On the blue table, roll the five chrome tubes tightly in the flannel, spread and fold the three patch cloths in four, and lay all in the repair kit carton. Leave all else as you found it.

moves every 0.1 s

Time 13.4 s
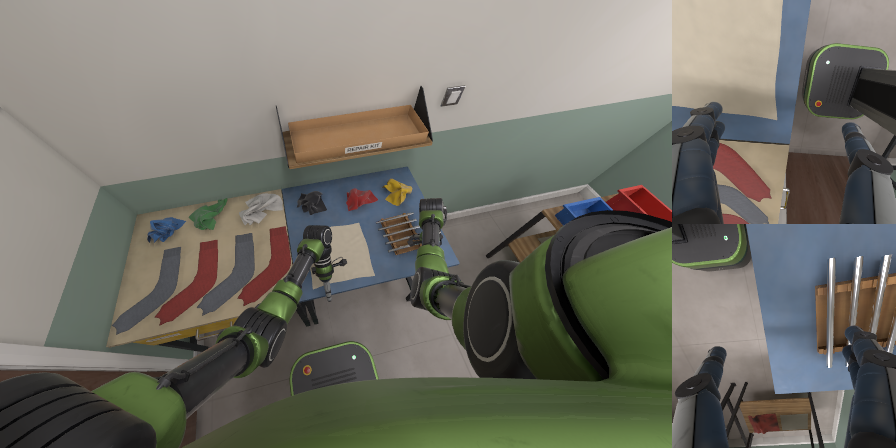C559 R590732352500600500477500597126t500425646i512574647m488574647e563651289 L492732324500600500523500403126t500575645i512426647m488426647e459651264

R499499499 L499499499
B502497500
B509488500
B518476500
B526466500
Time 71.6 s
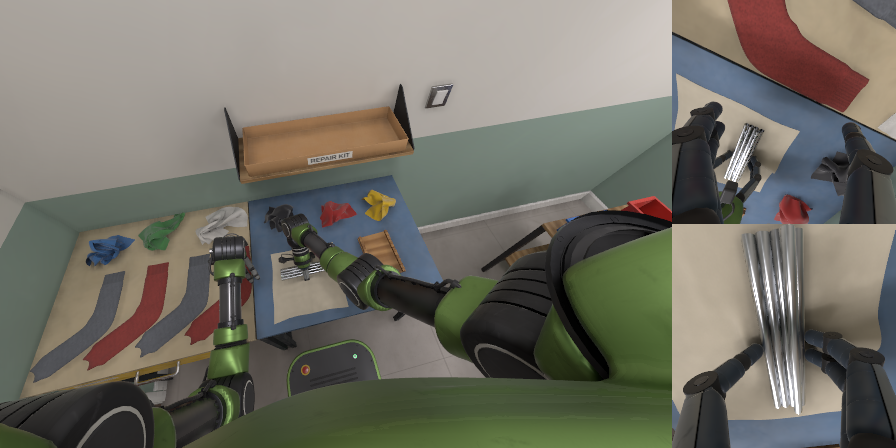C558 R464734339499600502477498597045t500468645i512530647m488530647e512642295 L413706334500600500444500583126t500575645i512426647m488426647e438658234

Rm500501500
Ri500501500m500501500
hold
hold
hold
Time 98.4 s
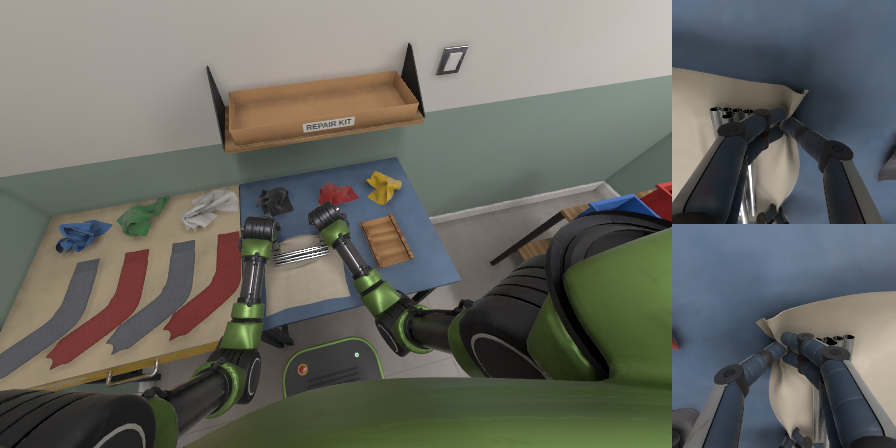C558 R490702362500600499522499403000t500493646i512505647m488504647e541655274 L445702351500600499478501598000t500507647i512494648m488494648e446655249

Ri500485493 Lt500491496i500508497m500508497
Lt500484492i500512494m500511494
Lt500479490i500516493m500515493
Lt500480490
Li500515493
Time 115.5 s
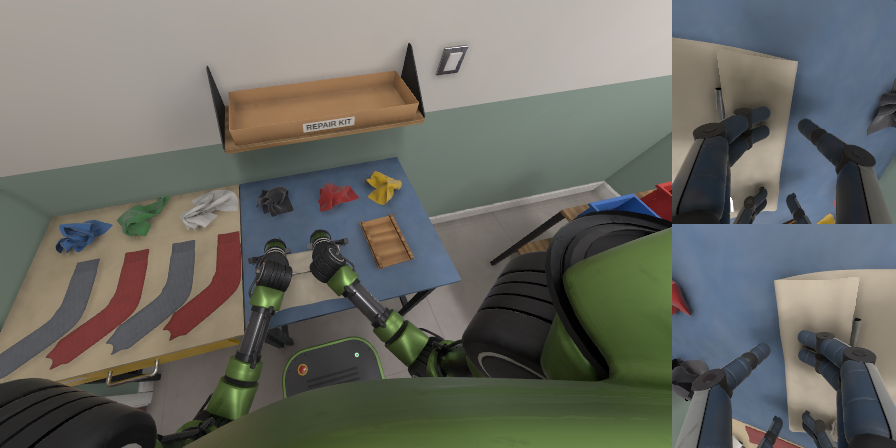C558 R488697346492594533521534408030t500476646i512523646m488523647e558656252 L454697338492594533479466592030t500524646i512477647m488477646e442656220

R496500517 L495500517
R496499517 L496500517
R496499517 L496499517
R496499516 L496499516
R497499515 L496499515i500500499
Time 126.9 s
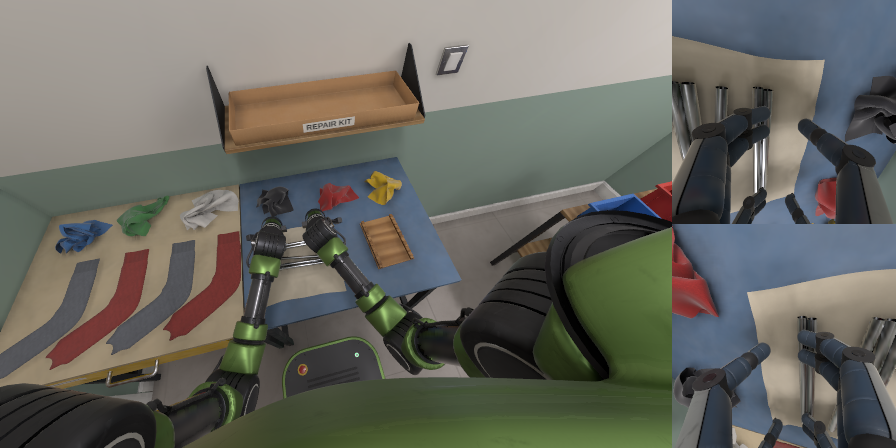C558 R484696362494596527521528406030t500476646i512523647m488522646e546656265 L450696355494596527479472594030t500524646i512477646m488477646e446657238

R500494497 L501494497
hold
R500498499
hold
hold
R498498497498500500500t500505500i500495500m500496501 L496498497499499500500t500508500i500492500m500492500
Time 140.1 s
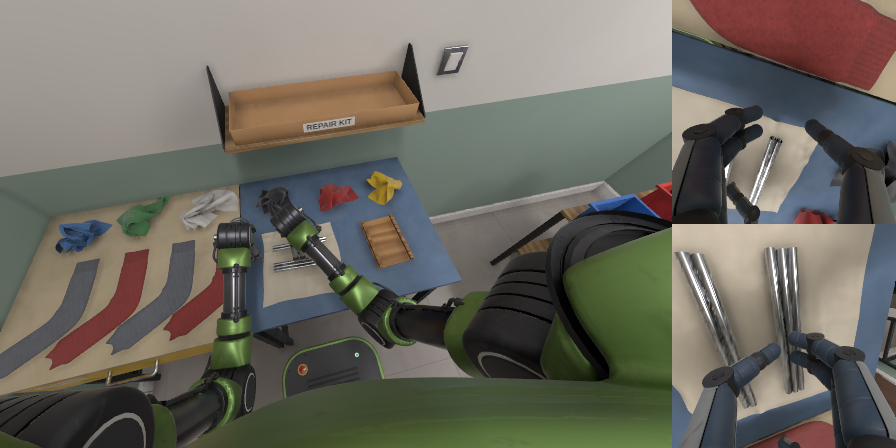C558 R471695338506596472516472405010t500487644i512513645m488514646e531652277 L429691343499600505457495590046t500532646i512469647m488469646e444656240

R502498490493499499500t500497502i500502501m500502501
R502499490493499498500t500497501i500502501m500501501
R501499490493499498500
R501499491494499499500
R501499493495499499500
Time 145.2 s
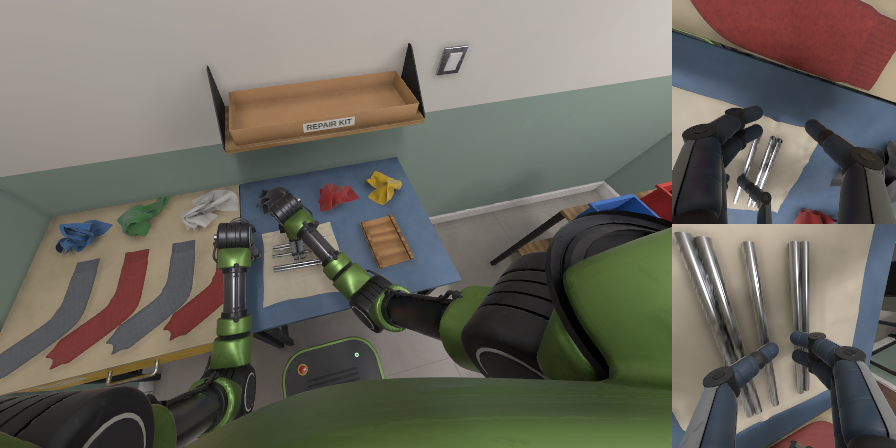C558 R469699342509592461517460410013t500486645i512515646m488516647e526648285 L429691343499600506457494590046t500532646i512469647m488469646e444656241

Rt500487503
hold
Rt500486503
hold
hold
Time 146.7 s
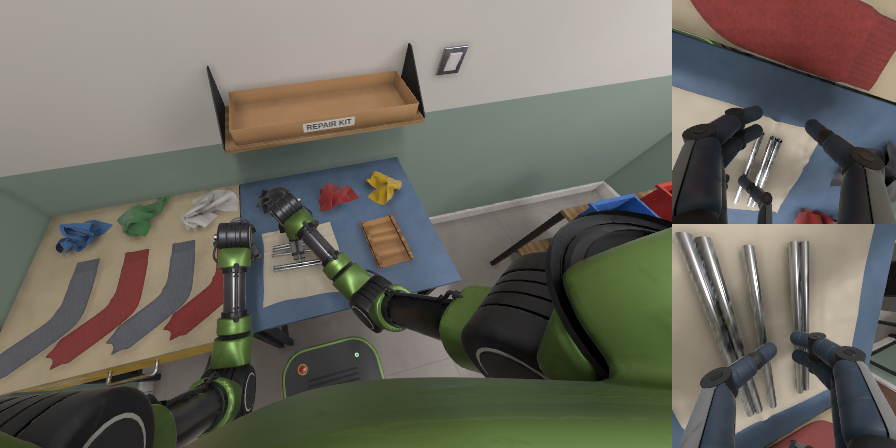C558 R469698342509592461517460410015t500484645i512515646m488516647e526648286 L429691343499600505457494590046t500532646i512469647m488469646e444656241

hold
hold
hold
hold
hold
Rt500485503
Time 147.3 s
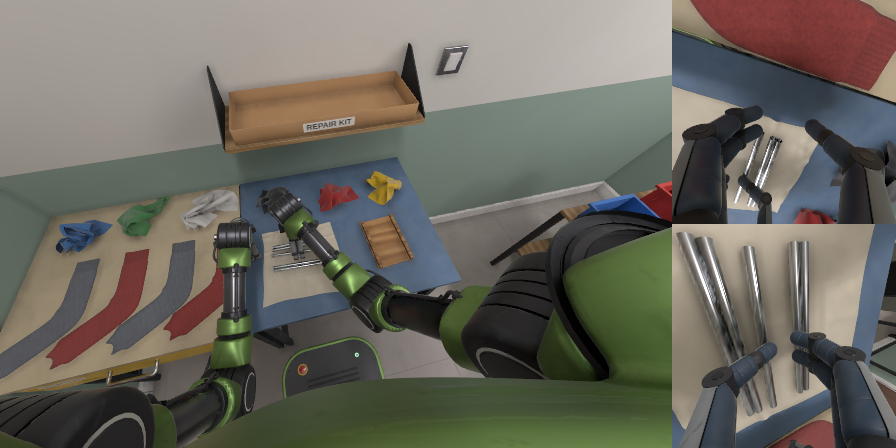C558 R469698342509592461517460410015t500484646i512515646m488516647e526648286 L429691343499600505457494590046t500532646i512469647m488469646e444656241

hold
hold
hold
hold
hold
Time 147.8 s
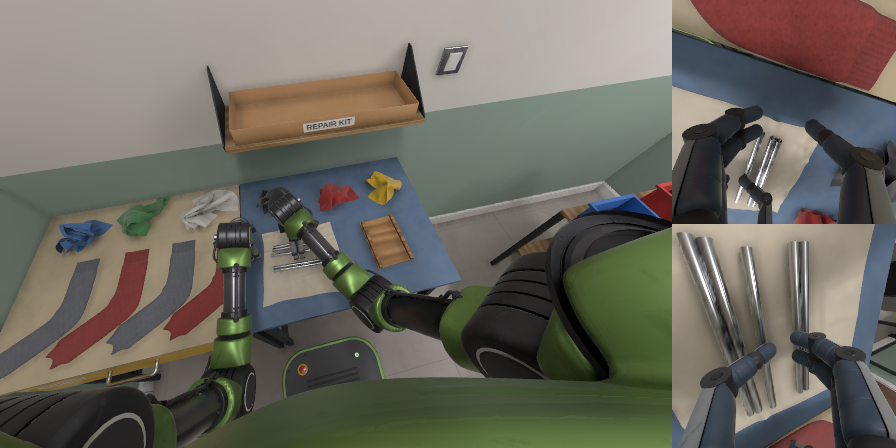C558 R469698342509592461517460410016t500483645i512515646m488516647e526648286 L429691343499600506457494590046t500532646i512469647m488469646e444656241

Rt500486503
hold
hold
hold
Rt500487504
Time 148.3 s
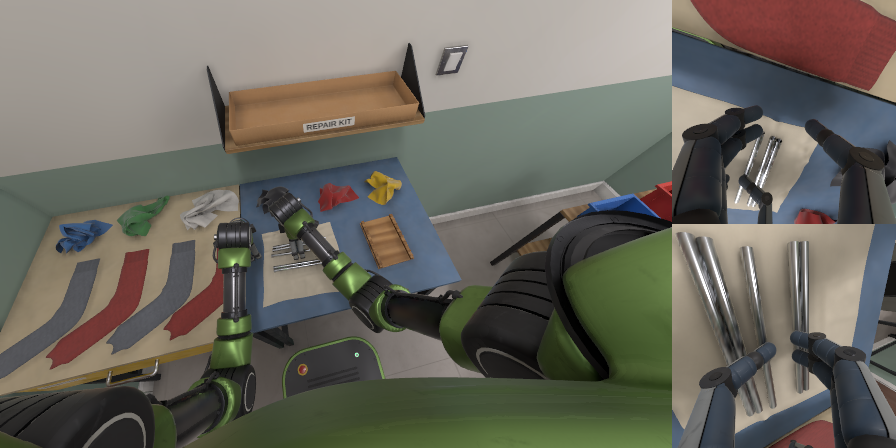C558 R469698342509592461517460410016t500483645i512515646m488516647e526648286 L429691343499600506457494590046t500532646i512469647m488469646e444656241

hold
hold
hold
hold
hold
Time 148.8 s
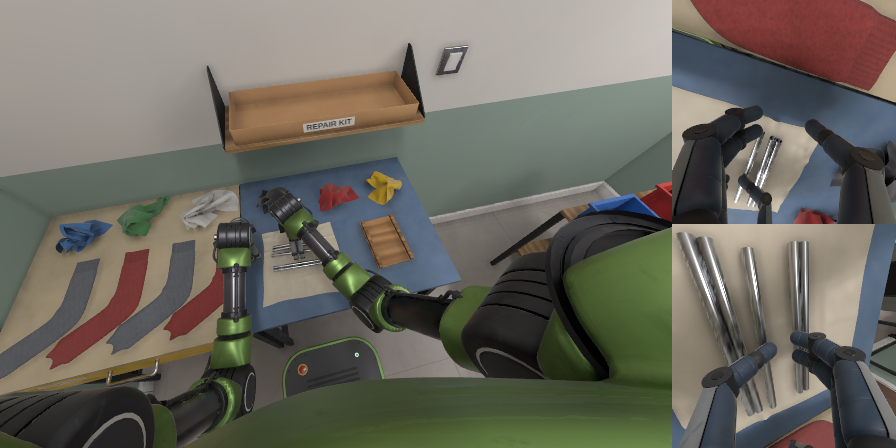C558 R469698342509592461517460410015t500484646i512515646m488516647e526648286 L429691343499600506457494590046t500532646i512469647m488469646e444656241

hold
Rt500486503
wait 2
R501504500
R501504501
R500504503
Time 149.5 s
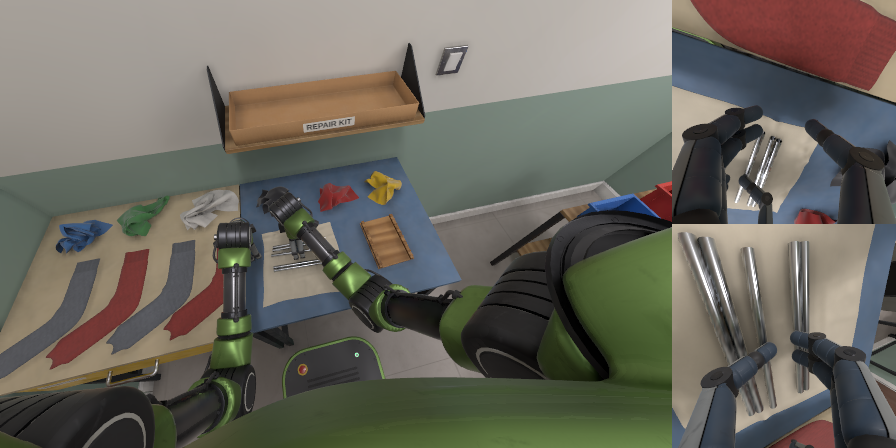C558 R469698343509592461517460410015t500483645i512515646m488516647e526648286 L429691343499600506457494590046t500532646i512469647m488469646e444656241

R500503504
R500503506
R500503506
R500504506
R500504505
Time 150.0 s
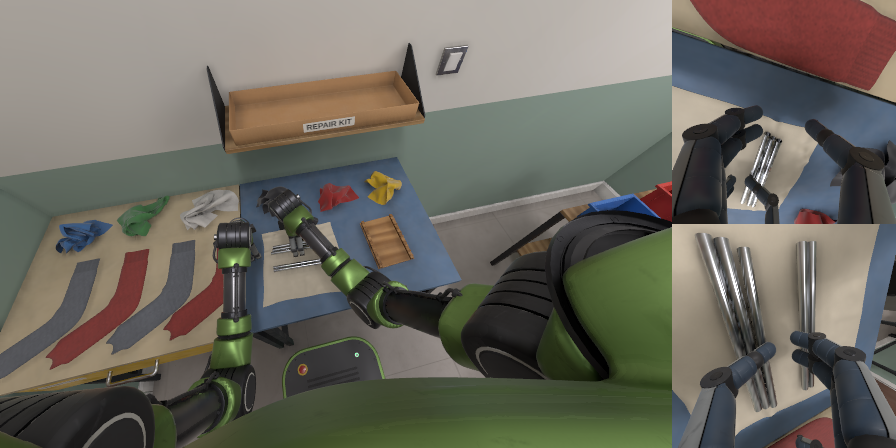C558 R468698345509592461517460410016t500483646i512515646m488516647e525647288 L429691343499600505457494590046t500532646i512469647m488469646e444656241

R500504504
R500504503t500487503
R501504502
hold
hold
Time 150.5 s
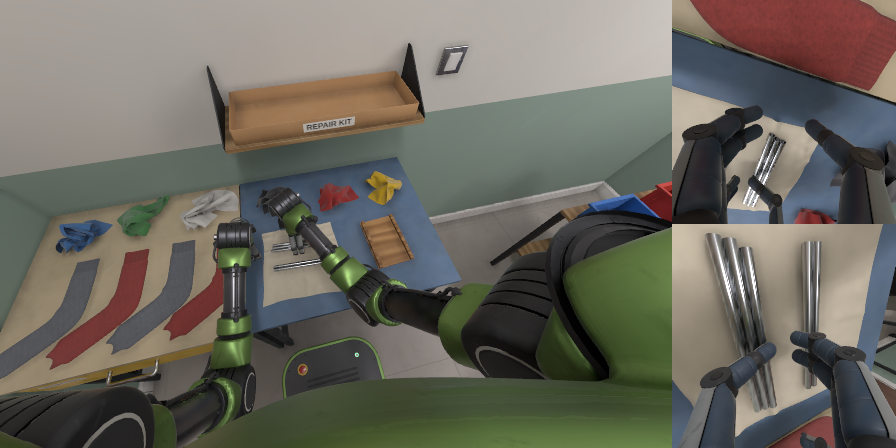C558 R468698346509592461517460410016t500483646i512515646m488516647e524647289 L429691343499600505457494590046t500532646i512469647m488469646e444656241

Rt500488503
hold
hold
hold
hold
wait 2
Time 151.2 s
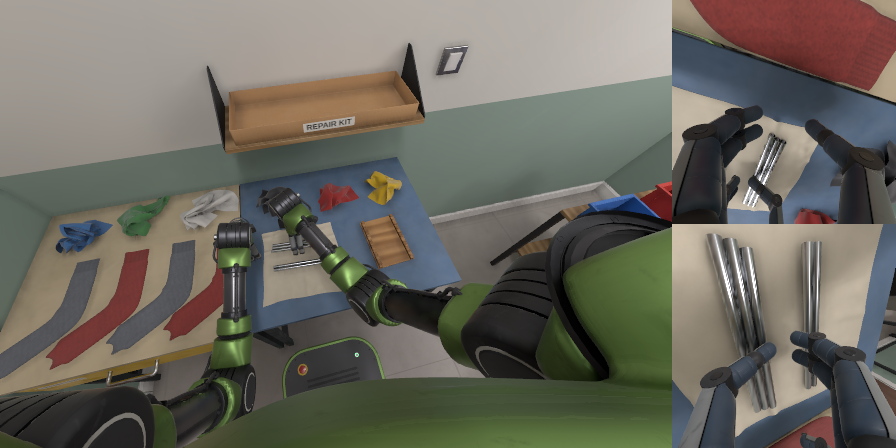C558 R468698346509592461517460410016t500483646i512515646m488516647e524647289 L429691343499600505457494590046t500532646i512469647m488469646e444656241

Rt500489503
hold
hold
hold
hold
hold
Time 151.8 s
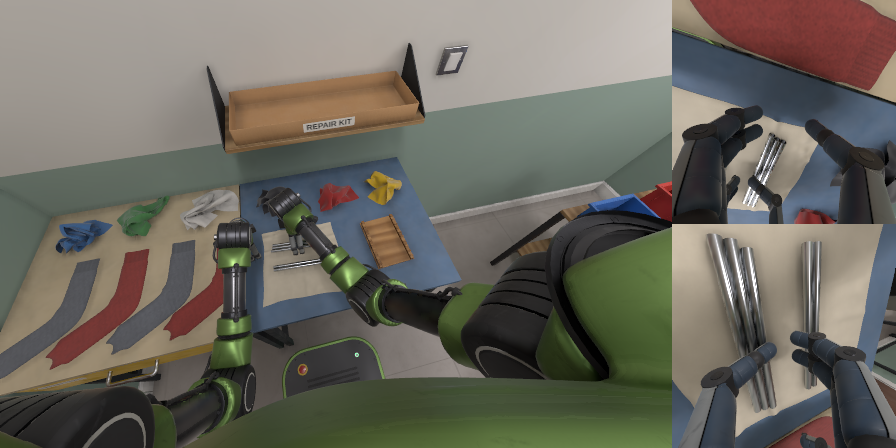C558 R468698346509592461517460410015t500483646i512515646m488516647e524647289 L429691343499600505457494590046t500532646i512469647m488469646e444656241

hold
hold
hold
hold
hold
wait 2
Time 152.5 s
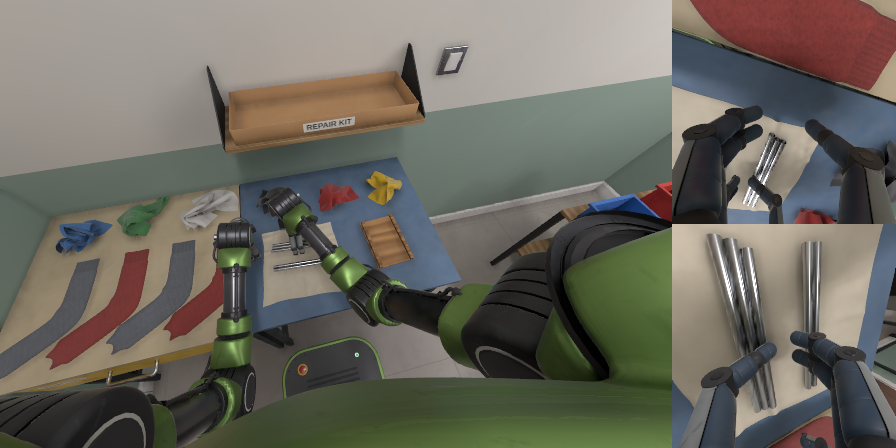C558 R468698346509592461517460410015t500483646i512515646m488516647e524647289 L429691343499600505457494590046t500532646i512469647m488469646e444656241

hold
hold
hold
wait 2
Rt500489502
hold
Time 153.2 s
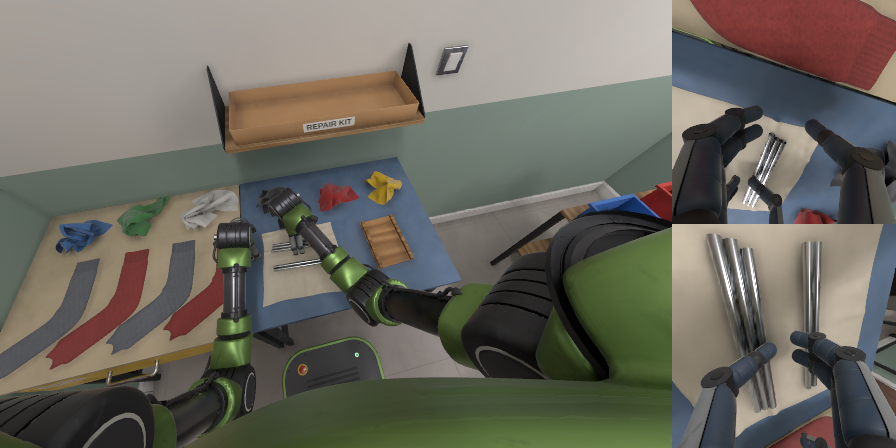C558 R468698346509592461517460410015t500483646i512515646m488516647e524647289 L429691343499600505457494590046t500532646i512469647m488469646e444656241

hold
Rt500489503
hold
hold
hold
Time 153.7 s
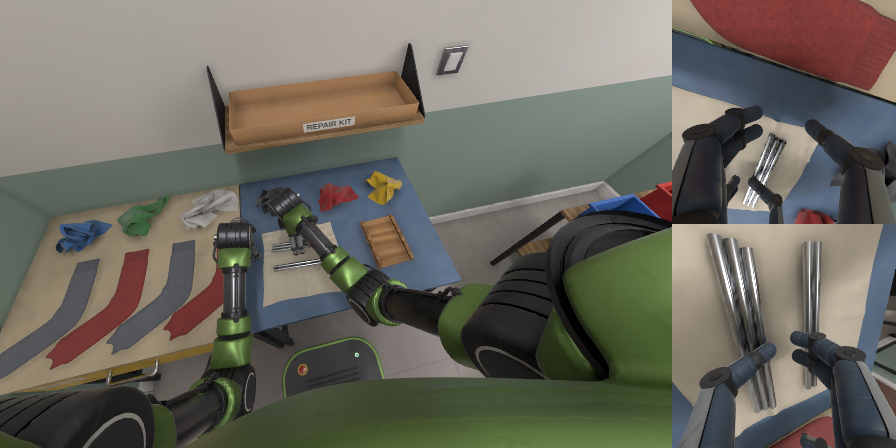C558 R468698346509592461517460410015t500483645i512515646m488516647e524647289 L429691343499600505457494590046t500532646i512469647m488469646e444656241

hold
hold
hold
Rt500490503
hold
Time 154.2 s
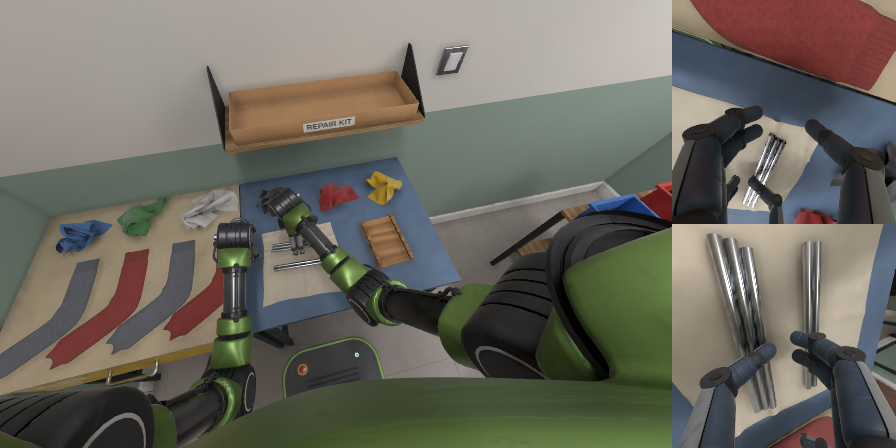C558 R468698346509592461517460410015t500483645i512515646m488516647e524647289 L429691343499600505457494590046t500532646i512469647m488469646e444656241

hold
hold
Rt500489503
hold
hold
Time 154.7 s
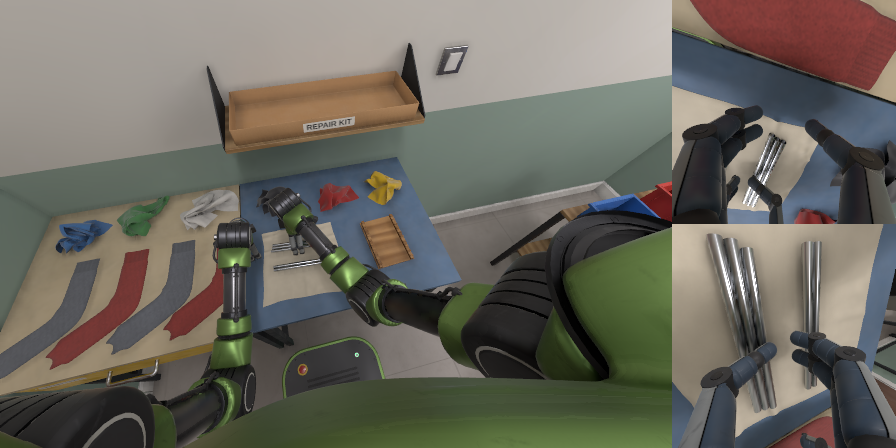C558 R468698346509592461517460410015t500483645i512515646m488516647e524647289 L429691343499600505457494590046t500532646i512469647m488469646e444656241

hold
hold
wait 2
R501500498
R501495497
R502491495t500490503
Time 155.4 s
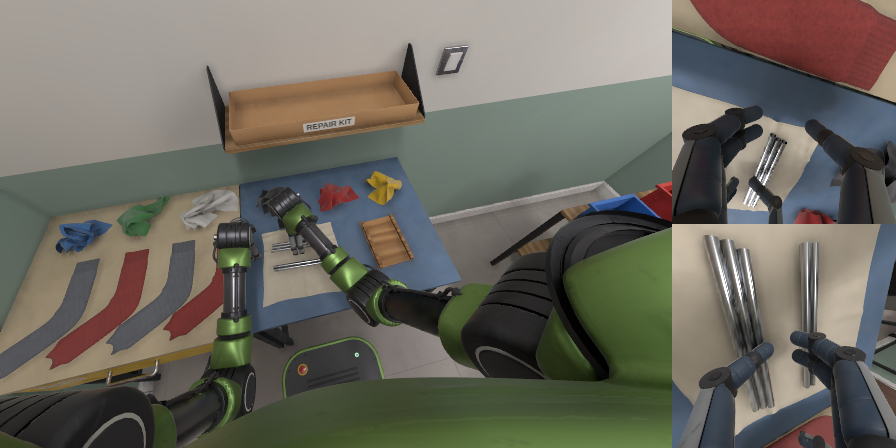C558 R468697346509592461516460410020t500478647i512515646m488516647e524647288 L429691343499600505457495590046t500532646i512469647m488469646e444656241

R503489493t500493502
R502491493t500498501
Rt500506498
Rt500509497
Rt500508497
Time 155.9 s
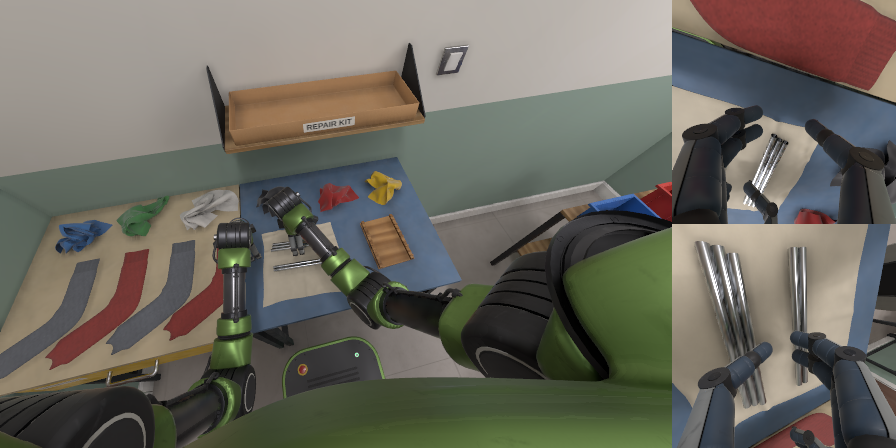C558 R469695344509592461516460410019t500480646i512515646m488516647e525647287 L429691343499600505457495590046t500532646i512469647m488469646e444656240

hold
hold
R502499496t500501500
R503499492501500500500
R504500485502500500500
R505500481503500501500
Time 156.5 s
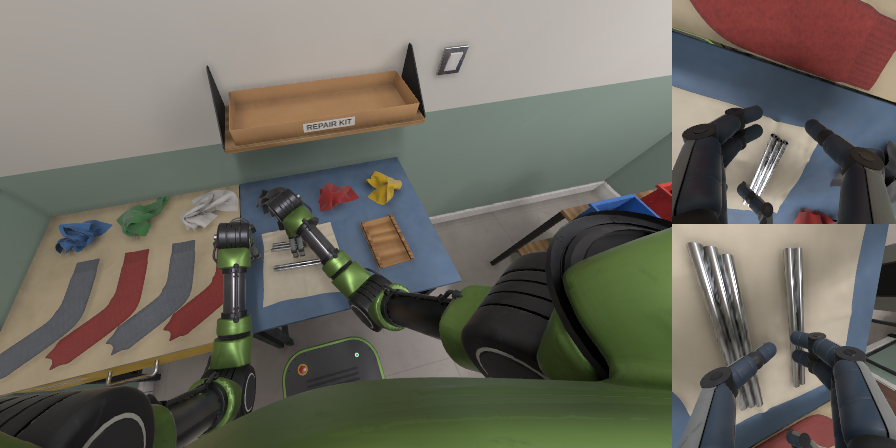C558 R469695342509592461516460410015t500483646i512515646m488516647e526648285 L429691343499600505457495590046t500532646i512469647m488469646e444656240

R505500478504500501500
R506501477504500501500
R506503477
R505505479502500500500
R504507485
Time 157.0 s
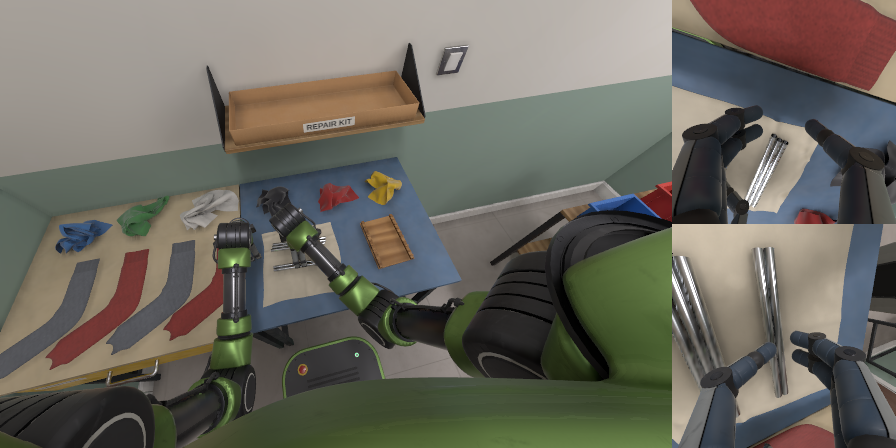C558 R471696333508594466517465408015t500483646i512515646m488516647e532652277 L429691343499600505457495590046t500532646i512469647m488469646e444656240

R503508491
R501507496
R501506498
hold
hold
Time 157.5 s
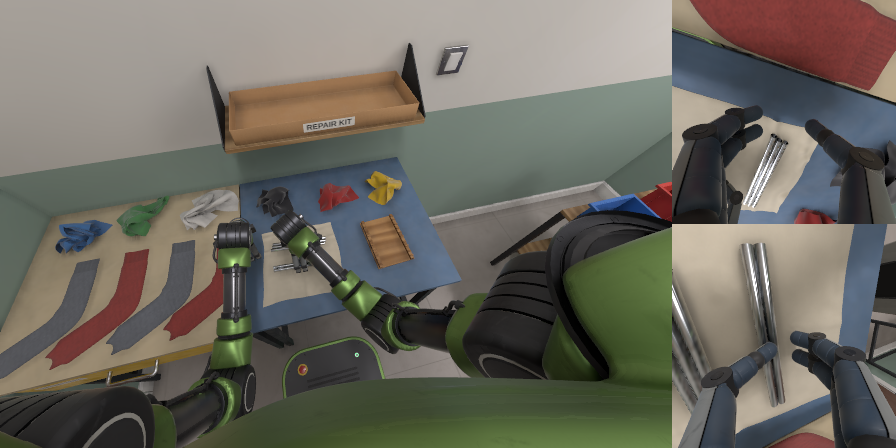C558 R472698330508594467517466408014t500484645i512515646m488516647e533653275 L429691343499600505457495590046t500532646i512469647m488469646e444656240

hold
hold
hold
Rt500498501
R500501501
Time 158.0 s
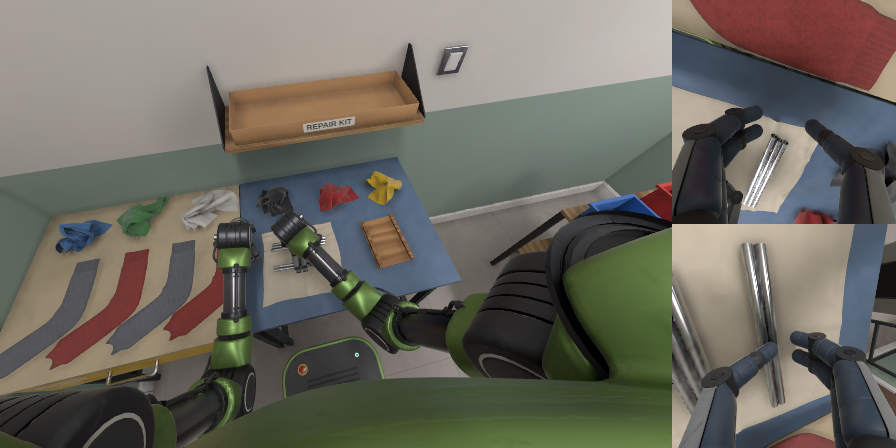C558 R472699331508594467517466408014t500485645i512515646m488516647e533653275 L429691343499600505457495590046t500532646i512469647m488469646e444656240

R499501503
R499501505t500497501
R499501506t500496501
R499501506
R499501507t500495502
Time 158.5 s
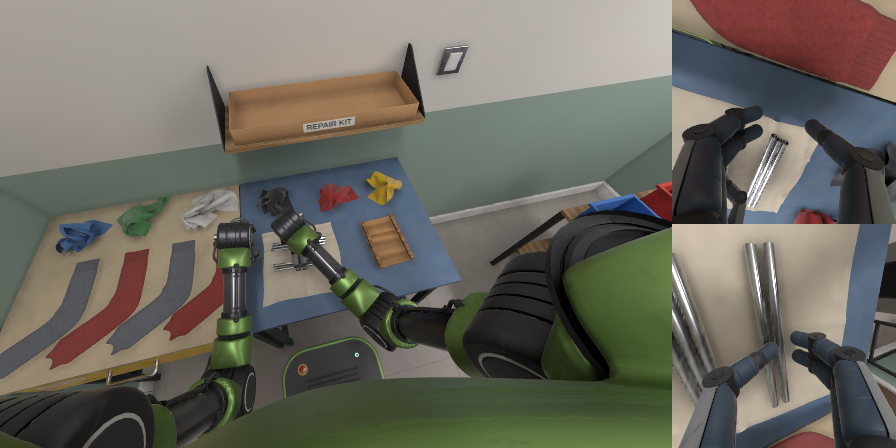C558 R471699333508594467517466408013t500486645i512515646m488516647e532652276 L429691343499600505457495590046t500532646i512469647m488469646e444656241

R499501507t500494502
R499501507
R499501506
R499501505t500493502
R500501504
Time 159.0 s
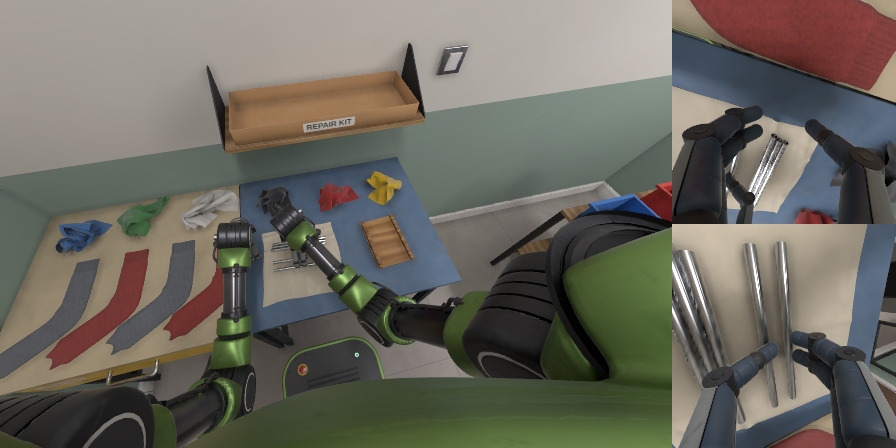C558 R471699336508594467517466408013t500485645i512515646m488516647e531652278 L429691343499600505457495590046t500532646i512469647m488469646e444656241

R500502502t500493502
Rt500493502
Rt500492502
hold
Rt500492503
Rt500492503
R501501500t500489503i500502501m500502500
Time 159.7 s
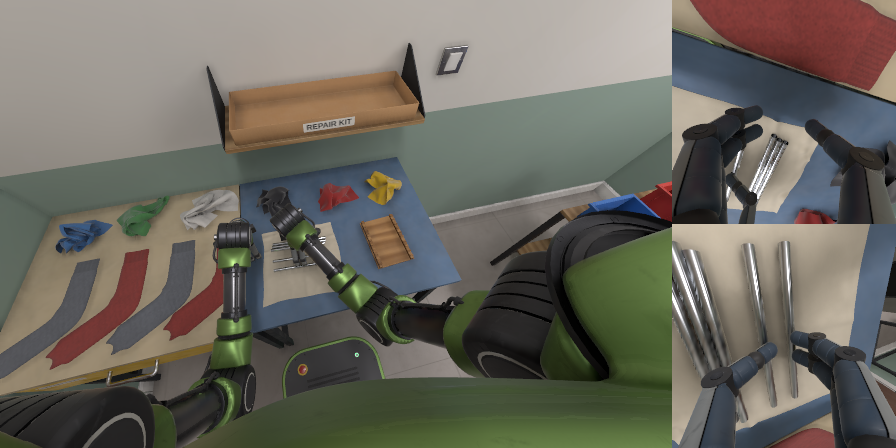C558 R470699336508594467517466408014t500484645i512515646m488516647e530651279 L429691343499600505457495590046t500532646i512469647m488469646e444656241

R501499500i500502500 L502500501500501499500
R501498500t500489502 L504501502499503499500
R501496500 L507502504498506498500
R502495501 L510503505498508497500
R503495503503500501500t500496501 L513503506498508497500
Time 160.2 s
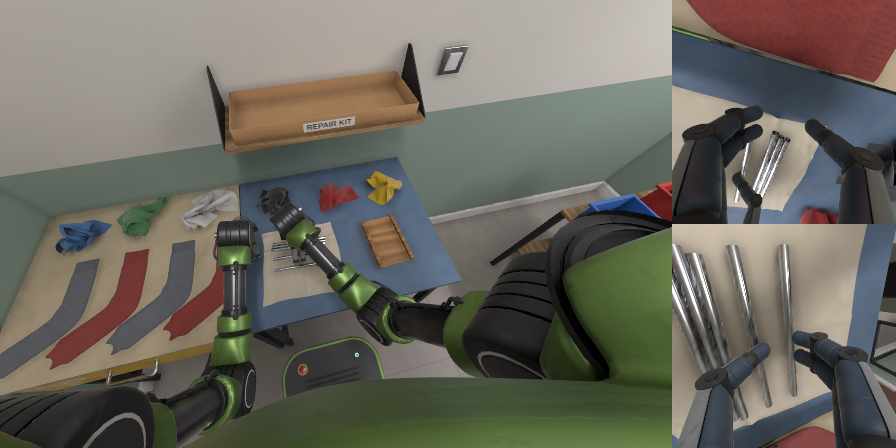C558 R471697336508594467517466408025t500475647i512517646m488517647e530651279 L431692344501600504462497593046t500532646i512469647m488469646e444656242

R504496504507500502500t500499500 L514503506499507497500
R506498504509500502500t500506499 L515502506499507497500
R508500505510501502500t500507498 L515503505500507497500
R509501506510501502500 L514503505500506498500
R509501506509501502500 L514503506500506498500
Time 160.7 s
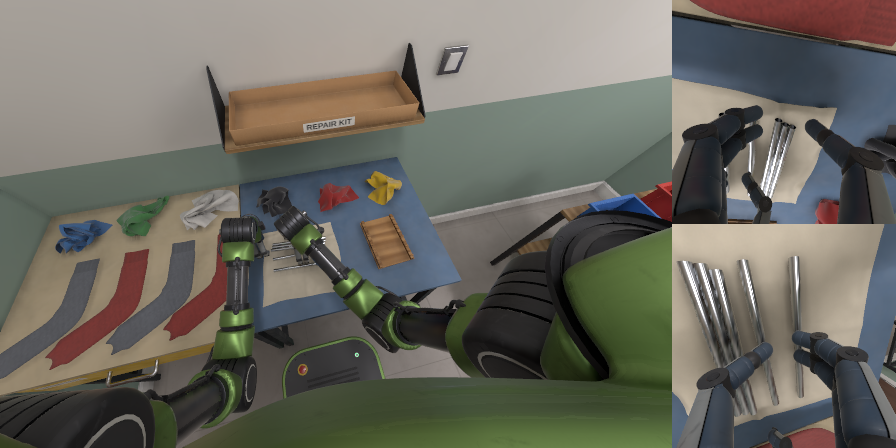C558 R473697339505597478517478404021t500480646i512517646m488518647e534653275 L437693347506600502472500596046t500532646i512469647m488469646e444656245

R508501506510501503500t500502500 L514503506500506498500
R508501505510501503500 L514504505500506498500
R506502502509500502500 L513505504500505498500
R505503500507500501500 L512506503500504499500
R503505499506500501500 L510508502500503499500
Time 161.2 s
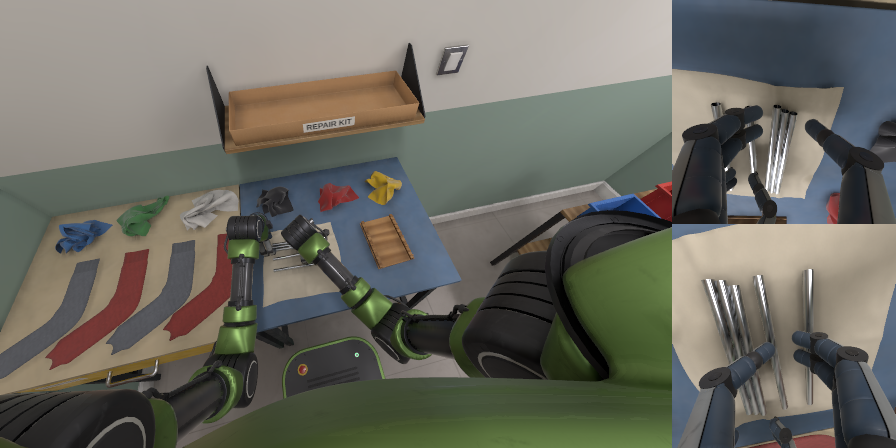C558 R476698341502600490517490402019t500481646i512517646m488518647e539655270 L442695349508600501480501598046t500532646i512469647m488469646e445655247

R502506499505500501500 L508509501
R501506499504500501500 L507509501500502500500
R501506500503500501500 L505509500
R501506499 L503508500
R501506499 L502507500
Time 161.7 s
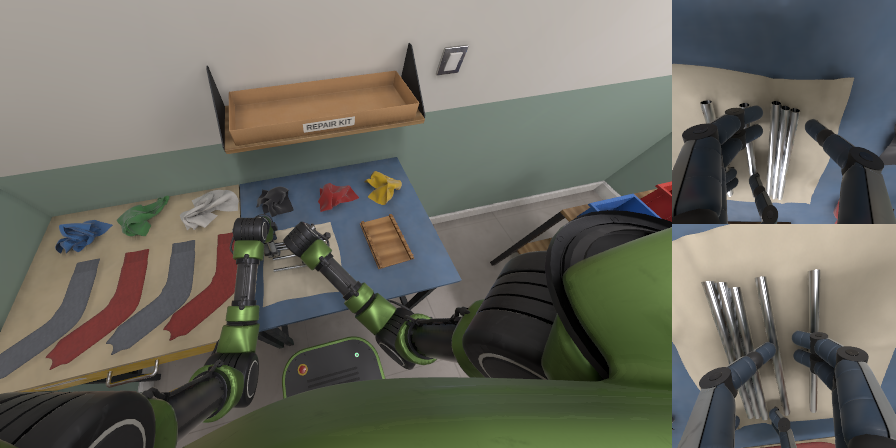C558 R476700342501600497517497401018t500482645i512517646m488518647e541656267 L445700350508600500483501599046t500532646i512469647m488469646e445655247

R501506498t500499500 L501506499
L501505499
hold
R500500499
hold
hold
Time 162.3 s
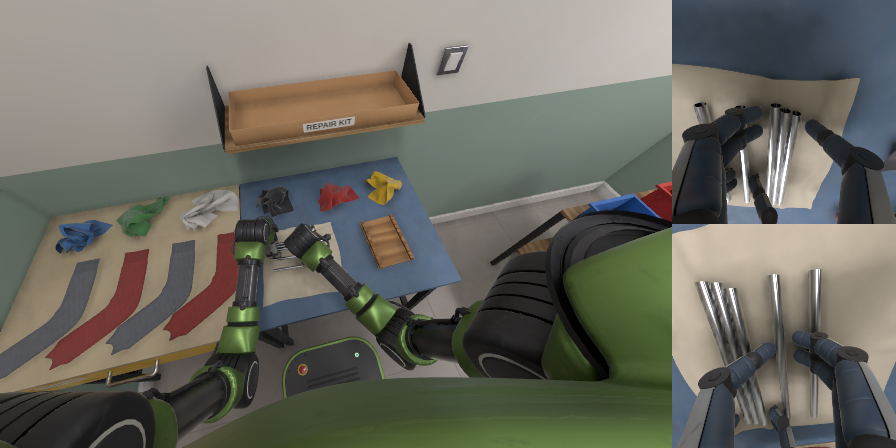C558 R476702341501600497517497401019t500482645i512517646m488518647e542656267 L446702350508600500483501599046t500532646i512469647m488469646e445655247

hold
R500499501t500504500i500496500m500495500 L500499500t500495500i500504500m500504500
Rm500494500 Li500505500m500505500
R500500502t500505500i500496500 L500499500t500495500
R500500502t500505500i500495500m500494499 Lt500498499i500501500m500501500
Rt500505500m500494499 Lt500494498i500504499m500504499
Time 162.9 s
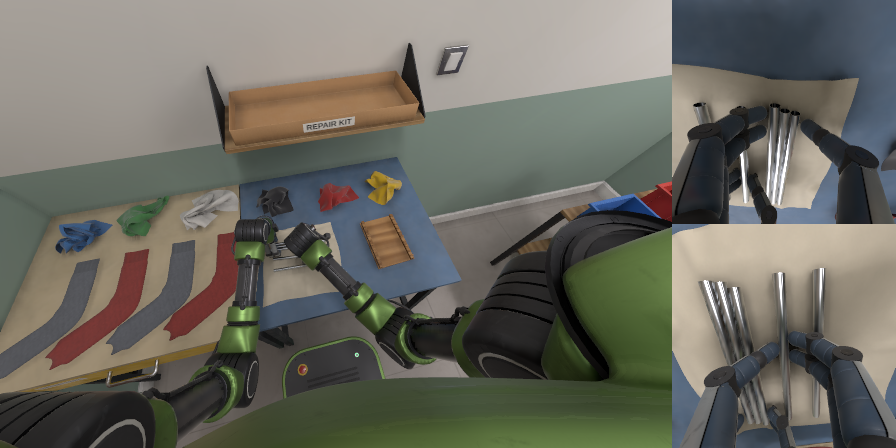C558 R476702342501600497517497401009t500486645i512513646m488512647e541655268 L446702350509600500483501599037t500527646i512473646m488473646e445655247

Rt500499500i500498500m500499500 Lt500498499i500501500m500501500
Rt500504498i500497498m500495498 Lt500495499i500504499m500504499
Rt500509496i500493497m500492497 Lt500493498i500506499m500506499
Rt500513495i500491497m500490496 Lt500502501i500500501m500500501
Li500499501m500498501
